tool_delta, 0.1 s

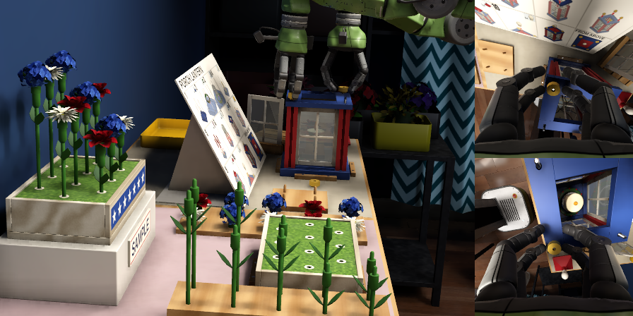R 272 334 1927, -2 100 -7, -97 0 24, 27, tips 19 -21 147, 18 22 147, -18 21 147, -18 -22 147. L 126 334 1833, -6 100 -1, -8 0 100, 27, tips 18 22 147, 18 -21 147, -18 -22 146, -18 22 147. Base. Camera 537, 1 26 96, 100 -3 0

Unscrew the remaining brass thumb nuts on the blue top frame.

R500501500500500503491t500506500i500495500m500496500r500506500 L501501501499501503491t500496500i500505500m500504500r500495500 B500500500
